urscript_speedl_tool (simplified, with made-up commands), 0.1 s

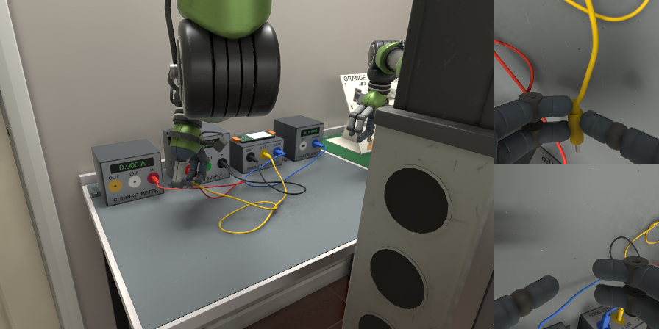R 310 279 875, -43 83 -36, -54 -56 -63, 26, tips 0 -22 129, 12 21 130, -12 21 130. L -120 326 660, 1 99 14, -30 14 -95, 5, tips 0 11 128, 12 -12 130, -12 -11 130. Base. Camera 392, 1 38 93, 100 -1 0

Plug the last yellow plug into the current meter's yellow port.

right: speedl(in_tool([-0.003, -0.002, 0.001, 0.00, 0.00, 0.00]), a=5)
right: rq_move(201)
right: set_thumb([0.000, 0.000, 0.000])
right: set_index([0.000, 0.000, 0.000])
right: set_middle([0.000, 0.000, 0.000])
left: speedl(in_tool([-0.129, 0.108, 0.003, -0.38, 0.16, 0.97]), a=5)
left: rq_move(255)
left: set_thumb([0.000, 0.000, 0.000])
left: set_index([0.000, 0.000, 0.000])
left: set_middle([0.000, 0.000, 0.000])
set_base([0.000, 0.000, 0.00])
